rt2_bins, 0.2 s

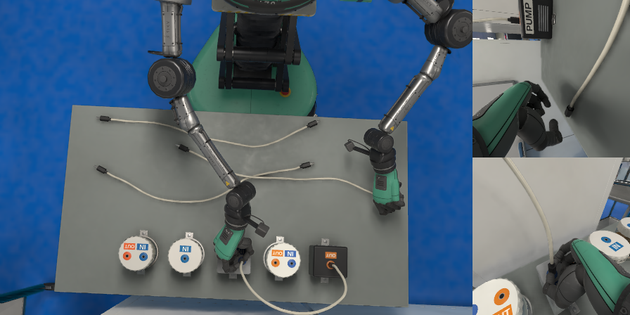R 744 -23 94, 44 43 -79, 70 -72 0, 2, tips 18 34 106, 18 58 108, 7 45 62, -10 44 56, -22 42 51. L 553 402 44, 23 69 -68, -95 31 0, 14, tips 17 -26 106, 17 -67 108, 6 -43 74, -10 -40 66, -22 -39 60. Base. Camera 676 -68 1474, -15 1 -99, -5 100 2

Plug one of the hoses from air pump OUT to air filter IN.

0 128 129 131 124 131 128 254 128 128 128 128 128 128 128 128 128 128 128 128 128 128 128 128 128 128 128 128 128 217 128 128 128 128 128 128 128 128 128 128 128 128 128 128 128 128 128 128
